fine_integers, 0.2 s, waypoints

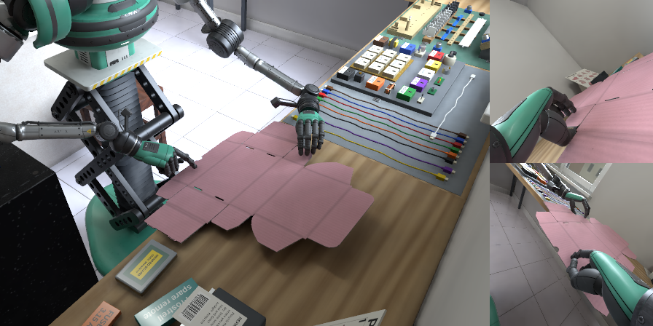R 285 -77 734, 16 20 -97, 81 53 24, 0, tips 33 78 94, 29 110 121, 5 41 64, -10 37 59, -22 38 54. L 566 162 796, 42 -64 -64, -28 58 -77, 28, tips 15 -25 124, 21 -68 126, 4 -69 126, -12 -69 122, -28 -71 109. Base. Camera 942 -649 1535, -43 61 -67, 81 59 2
28474,-7736,73366,14428,27147,3946,0,3276,7811,9435,2873,11039,12120,542,4050,6410,-981,3741,5892,-2219,3777,5416,56620,16165,79602,-6464,25361,-11636,2846,1504,-2458,12437,2122,-6754,12592,412,-6855,12562,-1240,-6945,12163,-2767,-7133,10928,0,0,0

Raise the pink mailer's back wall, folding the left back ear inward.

28482,-7745,73293,14455,27159,3878,0,3288,7758,9453,2798,10817,12203,539,4052,6401,-982,3746,5876,-2208,3779,5412,56604,15773,79589,-6471,25343,-11649,2310,1505,-2796,12387,2122,-6461,12537,410,-6636,12556,-1240,-6643,12163,-2766,-6833,10928,-4,10,0
